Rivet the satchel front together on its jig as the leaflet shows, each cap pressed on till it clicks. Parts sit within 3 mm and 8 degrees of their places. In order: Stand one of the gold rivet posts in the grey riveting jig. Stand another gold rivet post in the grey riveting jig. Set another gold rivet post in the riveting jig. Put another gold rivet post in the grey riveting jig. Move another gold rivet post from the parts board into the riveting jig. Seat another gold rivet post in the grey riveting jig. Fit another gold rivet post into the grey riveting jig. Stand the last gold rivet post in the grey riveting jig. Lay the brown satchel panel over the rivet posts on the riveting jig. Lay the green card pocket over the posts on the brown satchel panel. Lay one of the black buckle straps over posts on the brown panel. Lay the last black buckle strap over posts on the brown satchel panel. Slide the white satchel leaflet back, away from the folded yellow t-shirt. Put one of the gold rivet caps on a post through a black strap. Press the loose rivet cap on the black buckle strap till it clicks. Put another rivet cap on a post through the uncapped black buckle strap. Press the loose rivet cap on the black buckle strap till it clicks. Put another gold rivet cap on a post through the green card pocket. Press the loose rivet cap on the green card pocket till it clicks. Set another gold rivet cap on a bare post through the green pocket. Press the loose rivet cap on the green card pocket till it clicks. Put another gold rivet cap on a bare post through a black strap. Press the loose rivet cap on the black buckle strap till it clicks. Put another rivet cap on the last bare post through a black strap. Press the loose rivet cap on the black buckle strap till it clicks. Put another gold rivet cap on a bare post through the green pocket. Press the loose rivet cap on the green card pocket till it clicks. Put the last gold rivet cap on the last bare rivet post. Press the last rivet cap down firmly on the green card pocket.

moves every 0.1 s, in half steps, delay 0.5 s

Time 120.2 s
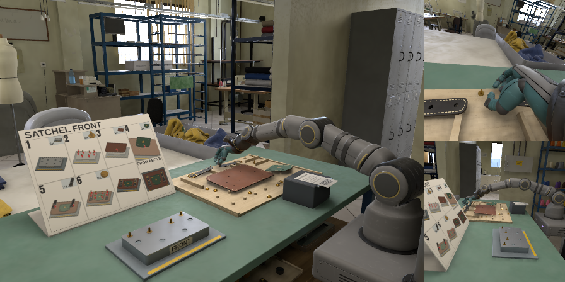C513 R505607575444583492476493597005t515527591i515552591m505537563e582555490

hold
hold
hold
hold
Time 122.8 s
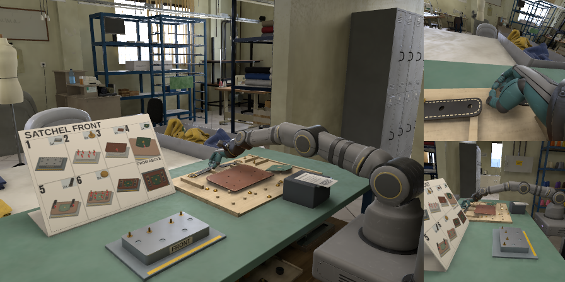C513 R499611573444583492476493597000t514532590i516546591m505537558e579561489

R500464496
R497434480
R491414461500498500500
R481422429500496500500
R473448402500494500500
R468476382500492500500
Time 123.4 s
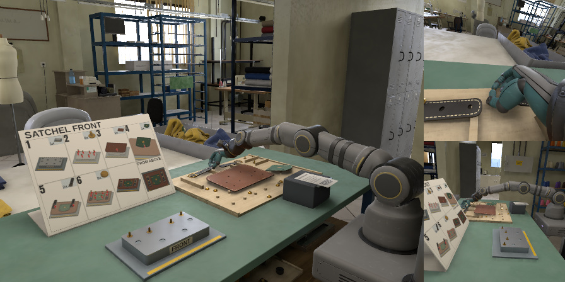C513 R499610573444583492476493597000t514532590i516546591m505537557e579561489

R467490376500492498500
R467498374500490498500
R467500372500490498500
R467500374498490500500
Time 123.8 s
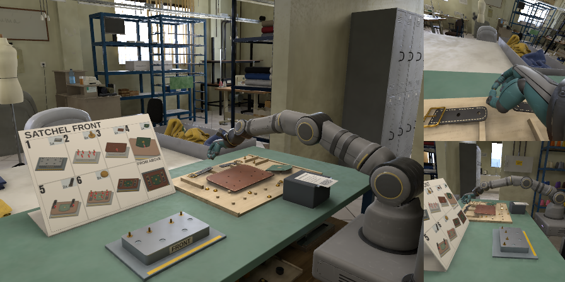C513 R498597567444582492476493597000t514532590i516546591m505537556e579548484

R465500374498490500500
R465500374498490500500
R465500372500490498500
R467498374500492498500
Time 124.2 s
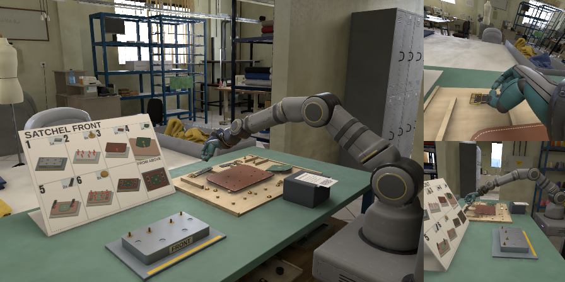C513 R491594545445583490471493595000t514532590i516546591m505537556e579534473

R465498374500492500500
R465498374500492500500
R465500374498490500500
R465500374498490500500
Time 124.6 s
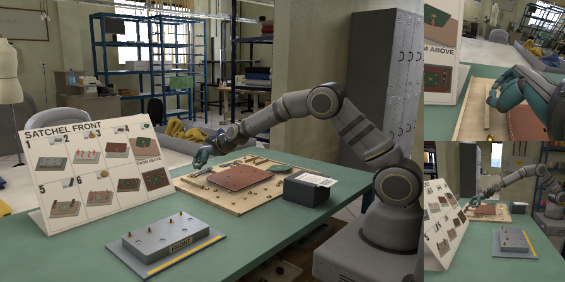C513 R485595522445582486465493593000t514532590i516546591m505537556e578526462

R467500374500490500500
R467500374500492500500
R465498374500492500500
R465498374500492500500
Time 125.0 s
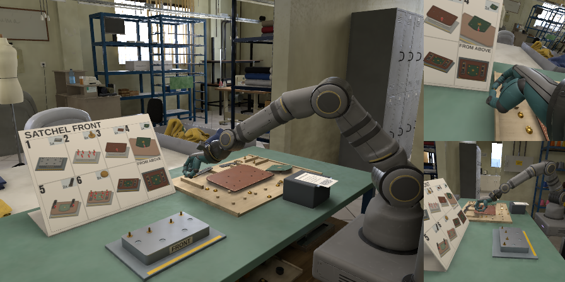C513 R479594499446583483461493592000t514532590i516546591m505537556e576523448

R465498374500490500500
R465500374500490500500
R465498374500490500500
R465500374500492500500
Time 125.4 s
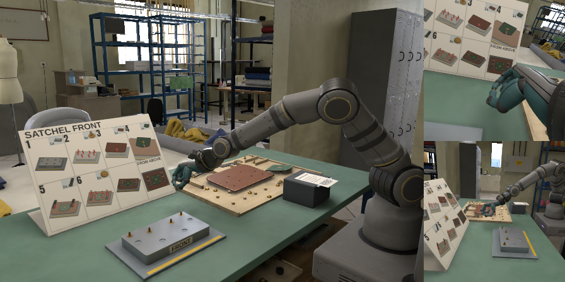C513 R473595477447583480455493589000t514532590i516546591m505537556e574524433

R467500376500492500500
R470512384500492500500
R472524396
R479532425500496502500
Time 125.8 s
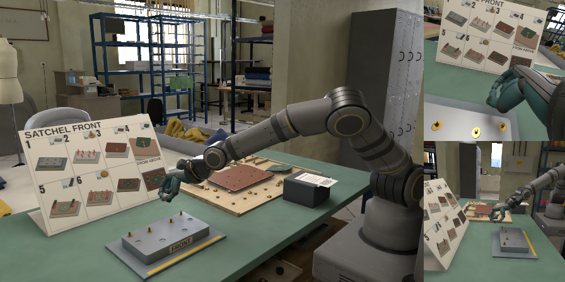C513 R466594454449583477450493586000t514532590i516546591m505537556e573529418

R487532455
R495520482
hold
hold
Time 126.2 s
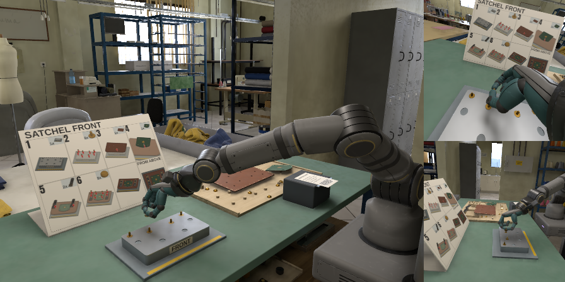C513 R460595431450583475446493584000t514532590i516546591m505537556e573537406

R502500502
hold
hold
hold
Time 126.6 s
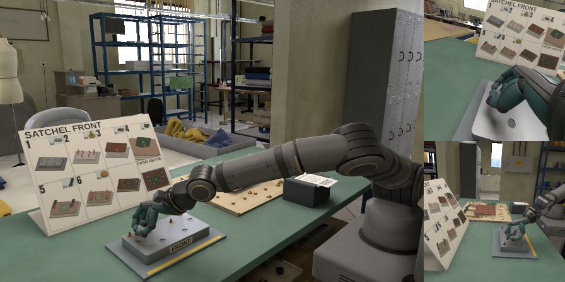C513 R457601420450583474445493583000t514532590i516546591m505537556e571544400

hold
hold
R500498504
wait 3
R504508504
R506516504t501501500
R506520502
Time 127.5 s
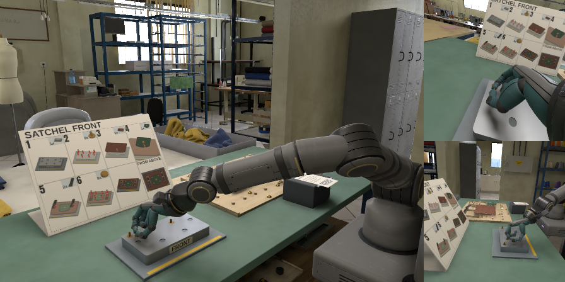C513 R457601420450583474445493583000t514532590i516546591m505537556e571544400

R504516502
R502510502
R500506502
R498504500
R496502500m500500501
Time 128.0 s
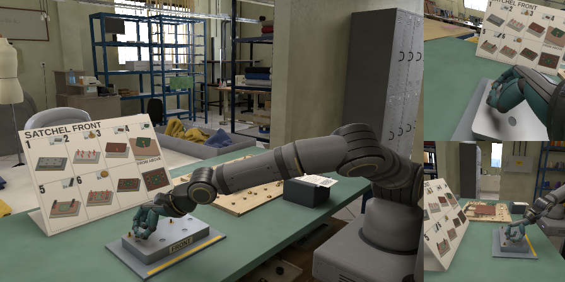C513 R457602421450583474445493583000t514532590i516546591m505537556e571544400

R496500498
R496500498
R496500498
hold
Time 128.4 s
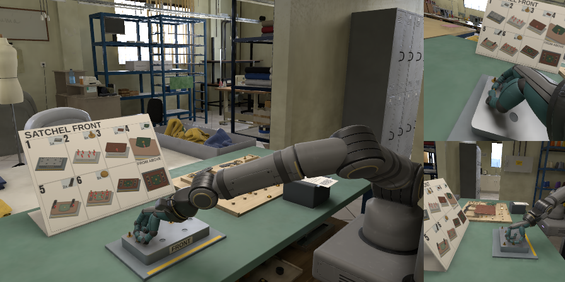C513 R458604421450583474444493583000t515532590i516546591m505537556e571545400

hold
hold
Rt500501500i500499500
Rt499500500i500499500
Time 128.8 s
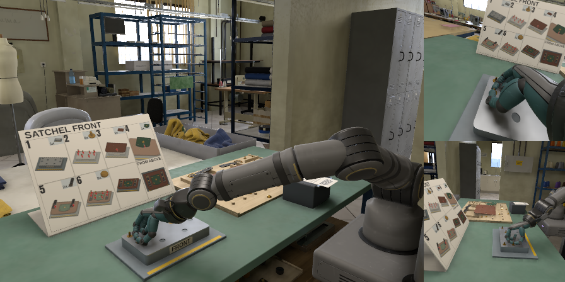C513 R457605420450583474445493583000t515532590i516546591m506537557e571546400

Rt500499500i500501500
Rt500498500i500502500
Rt501497500i500503500
Rt500497500i499503500
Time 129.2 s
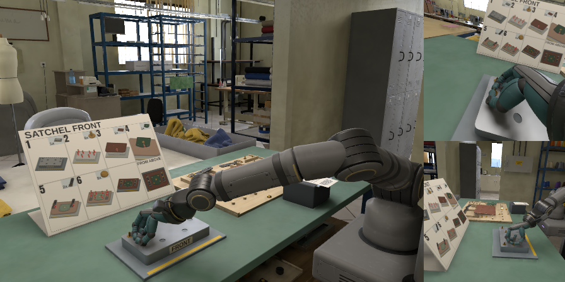C513 R457605420450583474445493583000t515532590i516546591m506537557e571546400

Ri499503500m500500502
Ri500503500m500500503
Ri500502500m500499503
Rt500499500m500500502
